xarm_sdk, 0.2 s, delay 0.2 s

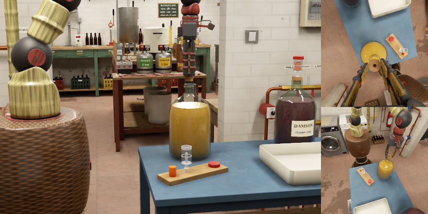R 617 122 346, -3 -4 -100, -41 -91 5, 39. Camera 32 -1399 527, 29 94 -20, 96 -29 -1
arm.set_servo_cartesian([616.8, 122.3, 345.7, 177.1, 0.6, -24.3])
arm.set_gripper_position(254)

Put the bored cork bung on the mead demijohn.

arm.set_servo_cartesian([619.3, 120.9, 332.0, 175.9, 0.4, -24.3])
arm.set_gripper_position(217)
